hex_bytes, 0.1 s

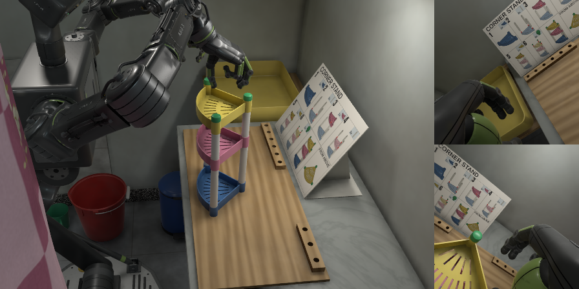R 38 530 996, 1 100 0, 99 -1 12, 50, tips 15 14 125, 24 79 125, 7 80 125, -10 41 65, -21 39 60. L -74 664 1421, 1 100 0, -99 0 -11, 35, tips 15 -22 124, 23 -71 125, 7 -71 125, -10 -40 66, -21 -39 60. Base. Camera 957, 1 59 81, 100 -2 0

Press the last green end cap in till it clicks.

7E28057FF8008008007AA800800800800800800800800800800800800800800800800800800800800800A31800800800800800800800800800800800800800800800800800800
